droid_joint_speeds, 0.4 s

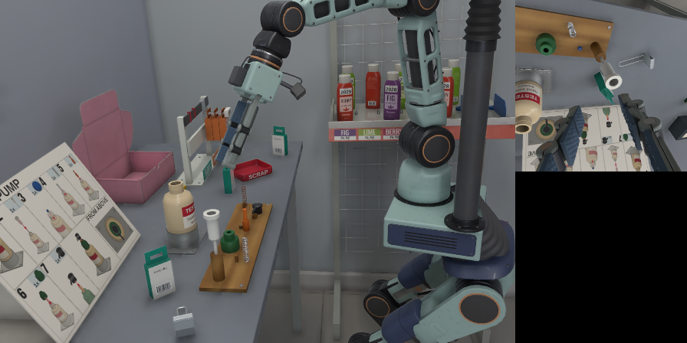R joints -34 4 22 94 -2 51 16, 346 455 256, 29 43 -86, -67 73 14, 48. Torso joints 219. Base. Camera -109 1242 574, 42 -83 -37, -90 -42 -7

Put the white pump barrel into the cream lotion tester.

[-0.14, 0.45, 0.08, -0.27, -0.31, 0.04, -0.34, 0.65, 0.000, 0.000, 0.000, 0.000]
